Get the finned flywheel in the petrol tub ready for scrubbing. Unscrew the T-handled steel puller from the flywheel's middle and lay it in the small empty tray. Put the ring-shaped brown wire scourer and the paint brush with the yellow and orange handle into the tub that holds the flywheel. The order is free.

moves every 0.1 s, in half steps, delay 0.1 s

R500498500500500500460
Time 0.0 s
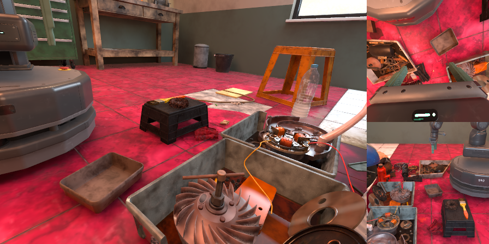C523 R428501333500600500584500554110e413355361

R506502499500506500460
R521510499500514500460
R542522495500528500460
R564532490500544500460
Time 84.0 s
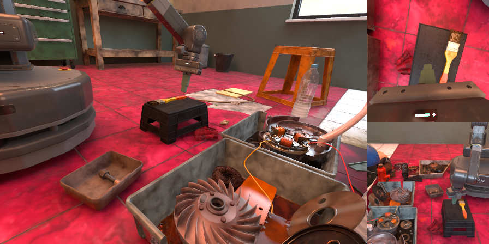C523 R503546451484597479412496547000e449423447

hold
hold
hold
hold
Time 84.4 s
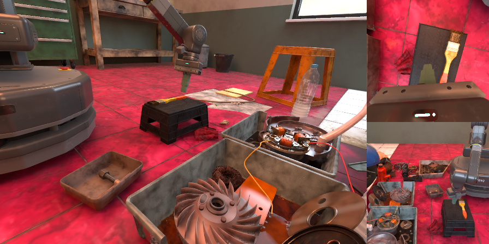C523 R503546451484597479412496547000e449423447

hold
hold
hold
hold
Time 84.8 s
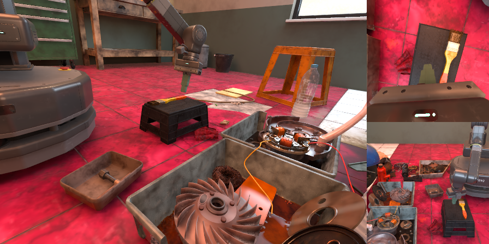C523 R503546451484597479412496547000e449423447

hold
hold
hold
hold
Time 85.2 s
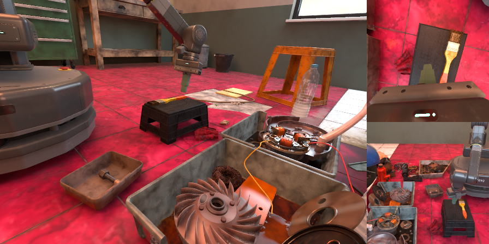C523 R503546451484597479412496547000e449423447

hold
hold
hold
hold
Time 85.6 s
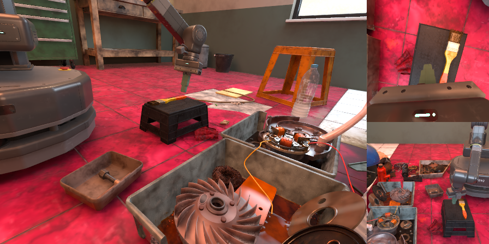C523 R503546451484597479412496547000e449423447

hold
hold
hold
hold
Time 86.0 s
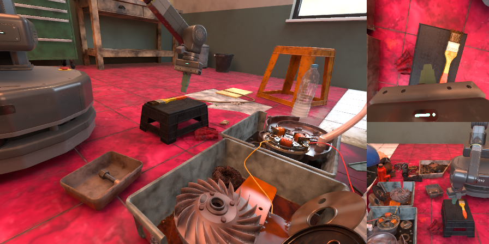C523 R503546451484597479412496547000e449423447

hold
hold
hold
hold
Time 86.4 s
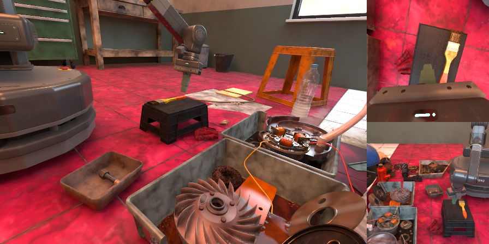C523 R503546451484597479412496547000e449423447

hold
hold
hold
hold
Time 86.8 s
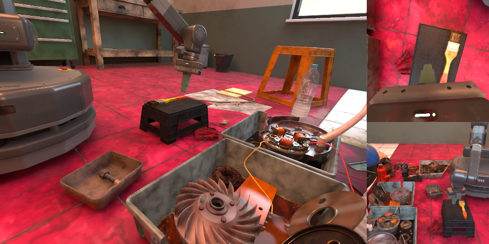C523 R503546451484597479412496547000e449423447

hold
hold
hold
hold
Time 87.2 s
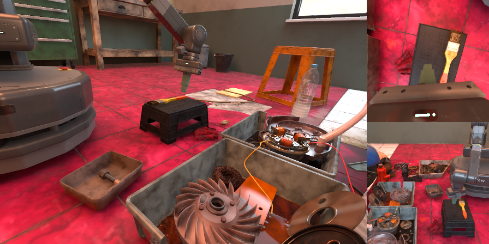C523 R503546451484597479412496547000e449423447

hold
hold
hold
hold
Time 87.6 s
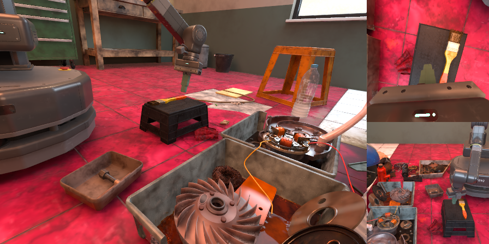C523 R503546451484597479412496547000e449423447

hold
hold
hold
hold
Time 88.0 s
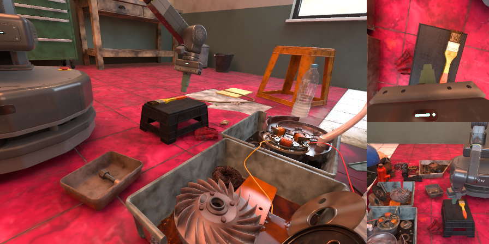C523 R503546451484597479412496547000e449423447

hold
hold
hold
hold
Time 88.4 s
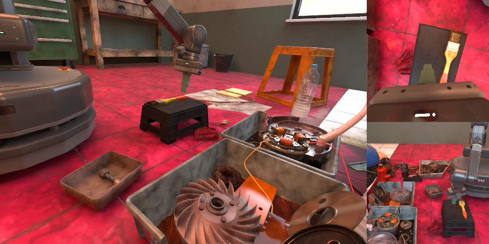C523 R503546451484597479412496547000e449423447

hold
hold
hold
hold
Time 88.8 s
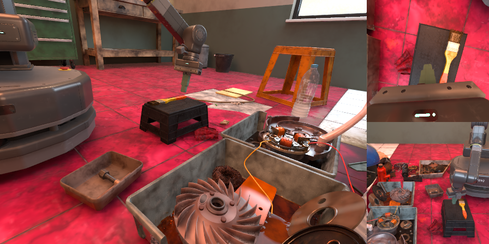C523 R503546451484597479412496547000e449423447

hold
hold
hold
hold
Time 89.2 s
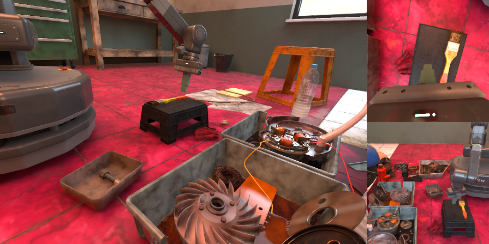C523 R503546451484597479412496547000e449423447

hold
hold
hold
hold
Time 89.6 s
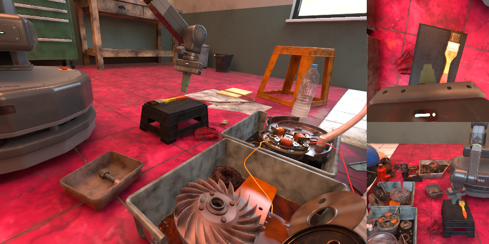C523 R503546451484597479412496547000e449423447

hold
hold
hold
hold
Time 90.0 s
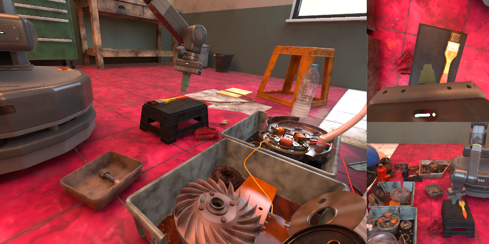C523 R503546451484597479412496547000e449423447

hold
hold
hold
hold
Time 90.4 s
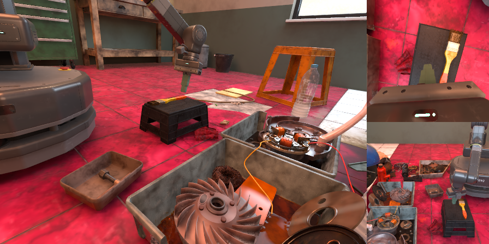C523 R503546451484597479412496547000e449423447

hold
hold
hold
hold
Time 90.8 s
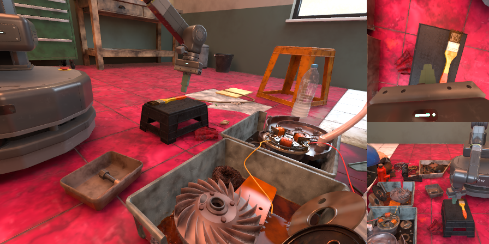C523 R503546451484597479412496547000e449423447

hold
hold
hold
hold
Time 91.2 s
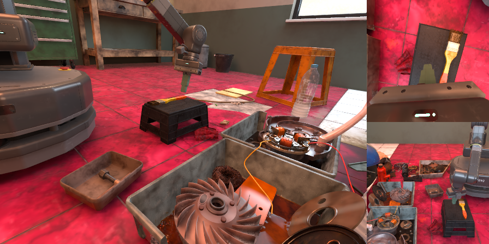C523 R503546451484597479412496547000e449423447

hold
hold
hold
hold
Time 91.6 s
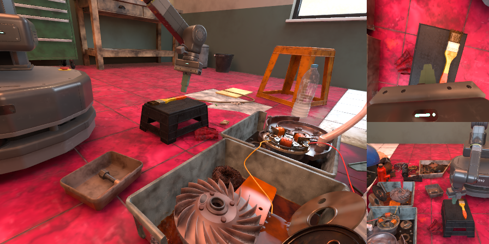C523 R503546451484597479412496547000e449423447

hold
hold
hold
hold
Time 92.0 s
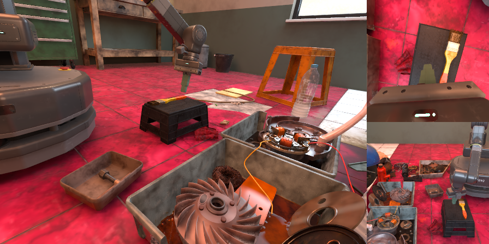C523 R503546451484597479412496547000e449423447

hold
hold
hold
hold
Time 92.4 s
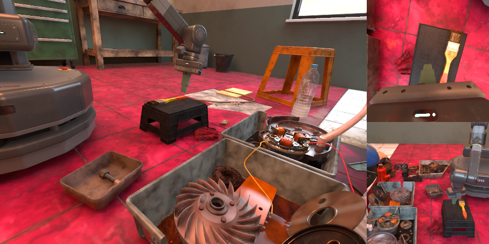C523 R503546451484597479412496547000e449423447

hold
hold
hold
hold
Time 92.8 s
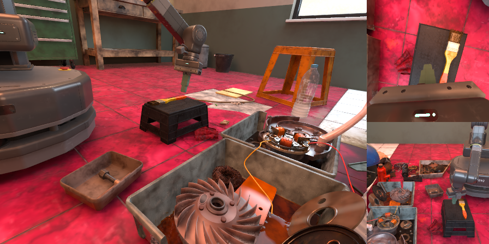C523 R503546451484597479412496547000e449423447

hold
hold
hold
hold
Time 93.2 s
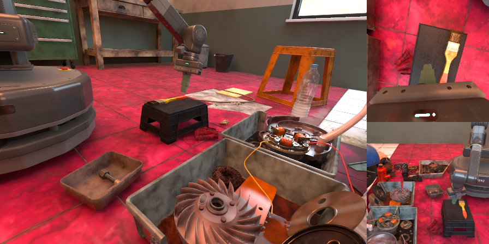C523 R503546451484597479412496547000e449423447

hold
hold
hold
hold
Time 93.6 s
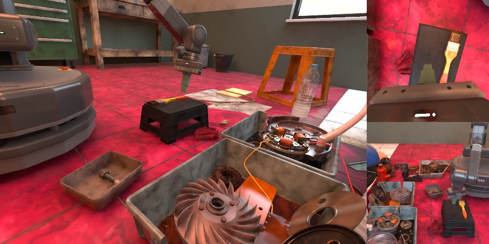C523 R503546451484597479412496547000e449423447

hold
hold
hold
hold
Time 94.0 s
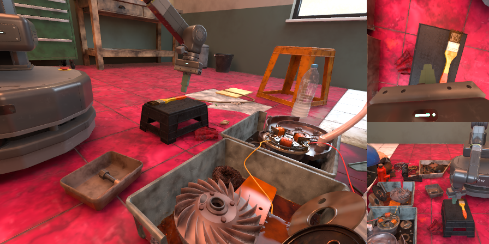C523 R503546451484597479412496547000e449423447

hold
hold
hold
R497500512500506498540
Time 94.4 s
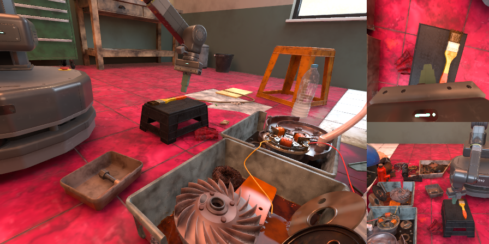C523 R503546451484597479412496547000e449423447

R496502526500512498500
R493506548501520496500
R491508566501526494500
R489514577501532494500
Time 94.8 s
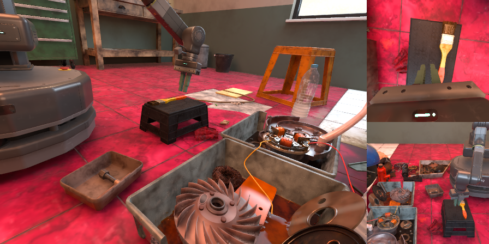C523 R502547459484597481417497556024e448425449

R487524575501534494500
R488536546501522496500
R491544514500508498500
R492540498
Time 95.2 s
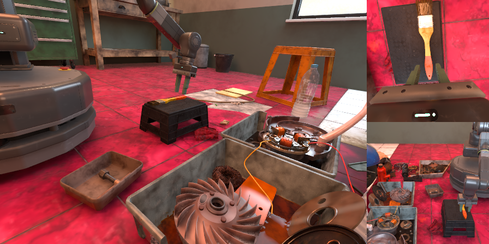C523 R499553471484598485430500571040e445432456

R493528496
R497514497
hold
hold
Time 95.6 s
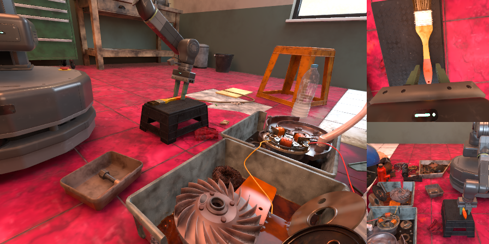C523 R498559471484598485430500571040e445437456

hold
hold
hold
hold
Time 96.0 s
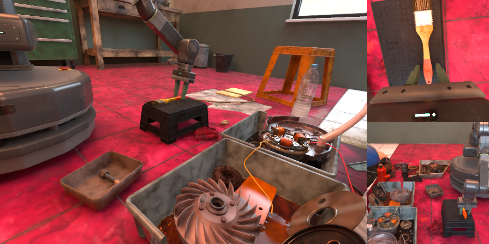C523 R498559471484598485430500571040e445437456

hold
hold
hold
hold
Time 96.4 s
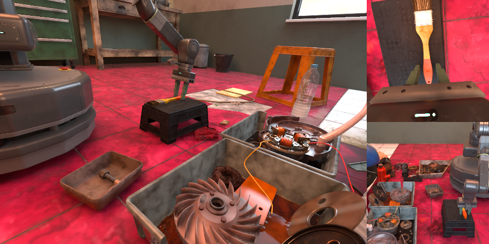C523 R498559471484598485430500571040e445437456

hold
hold
hold
hold
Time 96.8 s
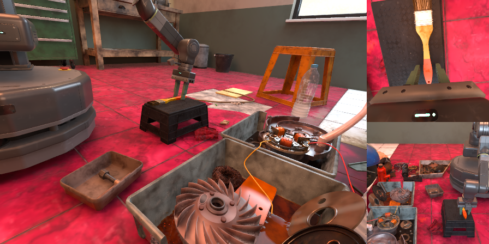C523 R498559471484598485430500571040e445437456

hold
hold
hold
hold
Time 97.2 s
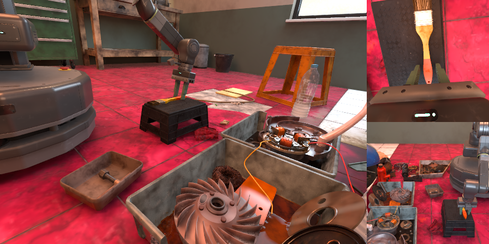C523 R498559471484598485430500571040e445437456

hold
hold
hold
hold
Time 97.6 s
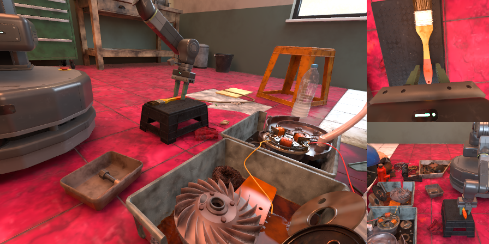C523 R498559471484598485430500571040e445437456

hold
hold
hold
hold
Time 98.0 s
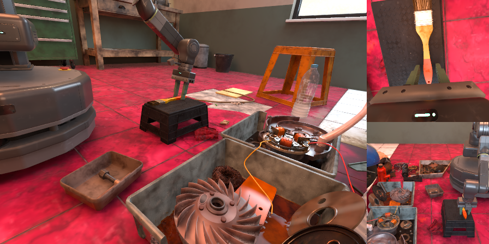C523 R498559471484598485430500571040e445437456

hold
hold
hold
hold
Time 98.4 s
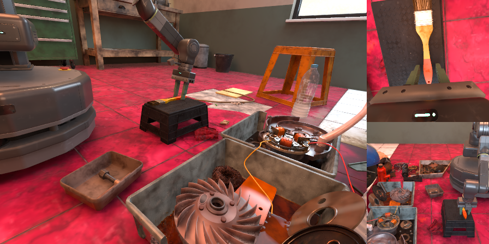C523 R498559471484598485430500571040e445437456

hold
hold
hold
hold
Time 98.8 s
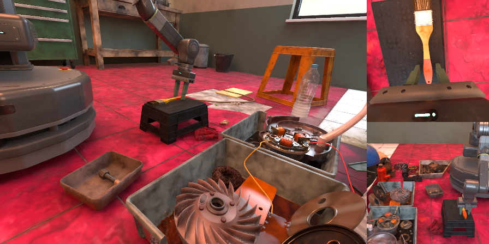C523 R498559471484598485430500571040e445437456

hold
hold
hold
hold
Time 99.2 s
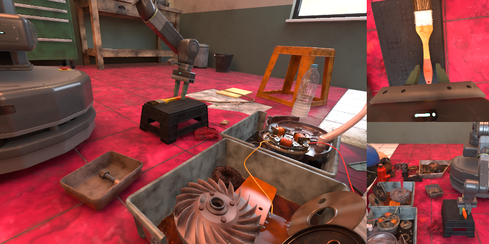C523 R498559471484598485430500571040e445437456

R500498500500500500460
hold
hold
hold
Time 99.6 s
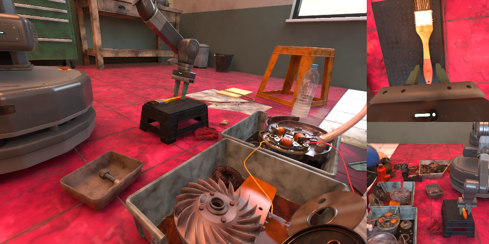C523 R498559471484598485430500571040e445437456

hold
hold
hold
hold
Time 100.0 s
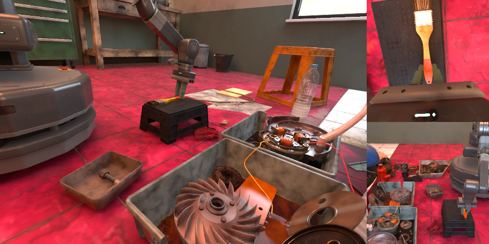C523 R498559471484598485430500571022e445437456

hold
R500482500
R501464496
R507444479502492500500
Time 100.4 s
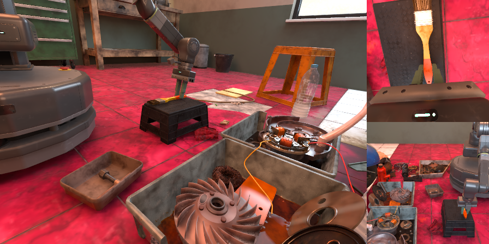C523 R498556471485598485430500571022e445436456

R512438456504482501500
R519456426506472499500
R526482403506462499500
R528498392506458501500
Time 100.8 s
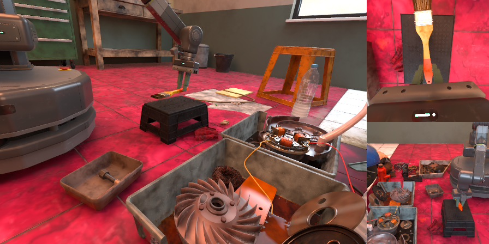C523 R501547459487598486419498559022e447423451

R528500392506456501500
R530500392506456499500
R530500392506456499500
R528502394506458499500
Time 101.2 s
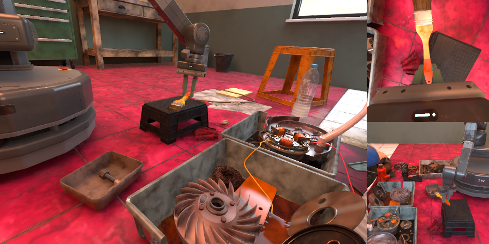C523 R508547435491599488404495529022e453419437

R528502394504458499500
R528500394504456499500
R530500392505456497500
R530500392505456497500
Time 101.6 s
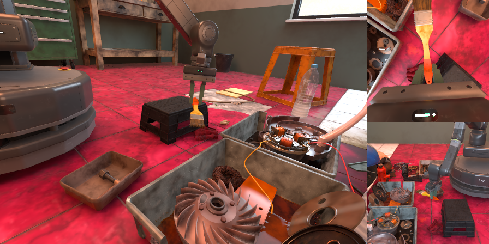C523 R515548412495599490400495497022e458418422

R528500394502456498500
R528500394500456498500
R528500394501456496500
R528500394503456497500
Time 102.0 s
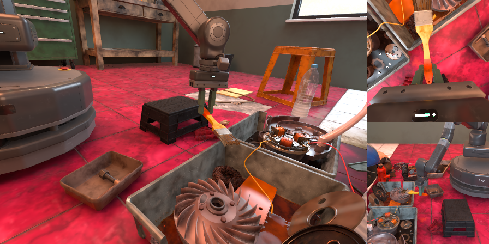C523 R521548389500600491407497464022e461419407

R528504394500456498500
R530516396500458498500
R528534404501460496500
R524552419499468496500
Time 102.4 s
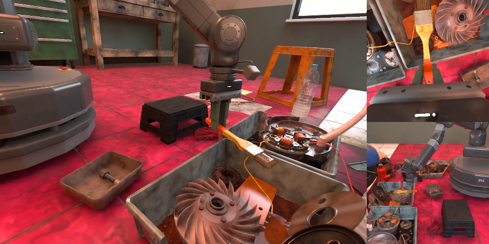C523 R528551366503600494423499437022e463425391

R520562439498476498500
R513556462498484498500
R507538477498492498500
R504516491
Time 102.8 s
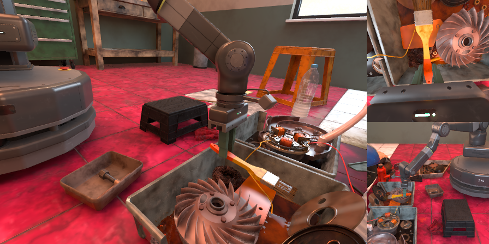C523 R531563355506600494434499425022e463442382

R500504498
hold
hold
hold
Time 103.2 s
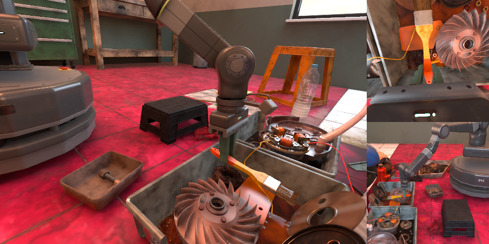C523 R532565354506600494434499425022e463445382

hold
hold
hold
hold
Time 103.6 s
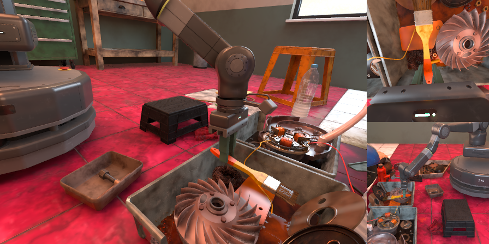C523 R532565354506600494434499425022e463445382

hold
hold
hold
hold
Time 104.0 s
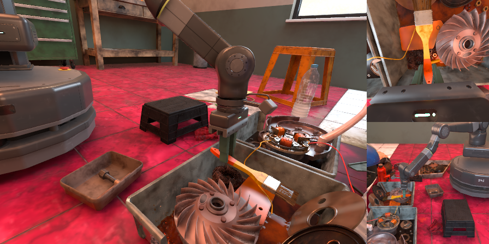C523 R532565354506600494434499425022e463445382

hold
hold
hold
hold
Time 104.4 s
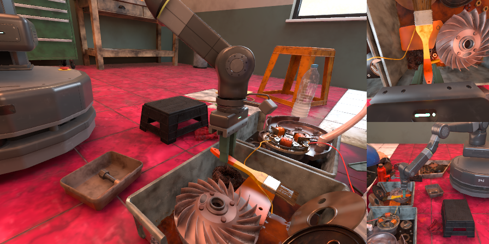C523 R532565354506600494434499425022e463445382

hold
hold
hold
hold
